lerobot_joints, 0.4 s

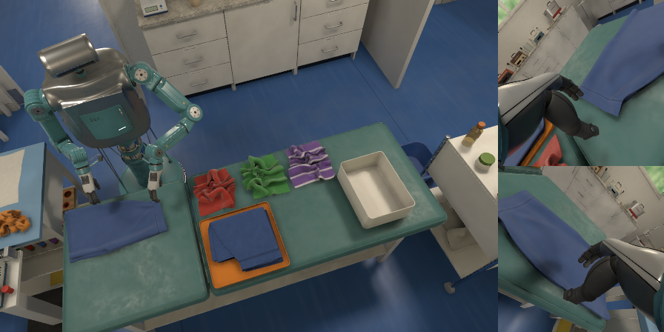R joints -1 11 -25 132 -16 -87 33, 387 -163 808, 3 -1 -100, 99 -14 3, 65, tips 15 7 124, 21 87 125, 4 87 125. L joints 38 36 -52 111 25 -65 34, 486 125 807, 3 -2 -100, -91 40 -4, 70, tips 15 -4 124, 21 -89 125, 4 -89 125. Torso joints 290. Base. Camera 1422 379 2253, -53 13 -84, 33 94 -7
{"right_j1.pos": -0.6, "right_j2.pos": 11.1, "right_j3.pos": -24.9, "right_j4.pos": 131.7, "right_j5.pos": -15.9, "right_j6.pos": -87.0, "right_j7.pos": 32.7, "right_grip.pos": 68, "right_thumb_x.pos": 15.3, "right_thumb_y.pos": 6.8, "right_thumb_z.pos": 124.3, "right_index_x.pos": 21.4, "right_index_y.pos": 87.2, "right_index_z.pos": 125.1, "right_middle_x.pos": 3.8, "right_middle_y.pos": 86.9, "right_middle_z.pos": 125.3, "left_j1.pos": 37.5, "left_j2.pos": 36.0, "left_j3.pos": -51.8, "left_j4.pos": 110.8, "left_j5.pos": 25.2, "left_j6.pos": -65.5, "left_j7.pos": 33.6, "left_grip.pos": 73, "left_thumb_x.pos": 14.6, "left_thumb_y.pos": -4.4, "left_thumb_z.pos": 124.1, "left_index_x.pos": 21.0, "left_index_y.pos": -89.2, "left_index_z.pos": 125.4, "left_middle_x.pos": 4.1, "left_middle_y.pos": -89.3, "left_middle_z.pos": 125.2, "t1.pos": 290.0, "forward.pos": 0.0, "left.pos": 0.0, "turn_left.pos": 0.0}

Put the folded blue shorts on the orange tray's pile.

{"right_j1.pos": 11.9, "right_j2.pos": 6.4, "right_j3.pos": -40.7, "right_j4.pos": 120.0, "right_j5.pos": -24.4, "right_j6.pos": -93.4, "right_j7.pos": 47.6, "right_grip.pos": 69, "right_thumb_x.pos": 15.4, "right_thumb_y.pos": 6.5, "right_thumb_z.pos": 124.3, "right_index_x.pos": 21.3, "right_index_y.pos": 87.7, "right_index_z.pos": 125.1, "right_middle_x.pos": 3.8, "right_middle_y.pos": 87.1, "right_middle_z.pos": 125.4, "left_j1.pos": 41.7, "left_j2.pos": 40.2, "left_j3.pos": -52.8, "left_j4.pos": 104.6, "left_j5.pos": 39.1, "left_j6.pos": -55.2, "left_j7.pos": 18.2, "left_grip.pos": 73, "left_thumb_x.pos": 14.8, "left_thumb_y.pos": -4.8, "left_thumb_z.pos": 124.1, "left_index_x.pos": 21.0, "left_index_y.pos": -88.8, "left_index_z.pos": 125.3, "left_middle_x.pos": 4.1, "left_middle_y.pos": -88.9, "left_middle_z.pos": 125.2, "t1.pos": 289.9, "forward.pos": 0.2, "left.pos": -0.1, "turn_left.pos": 0.0}
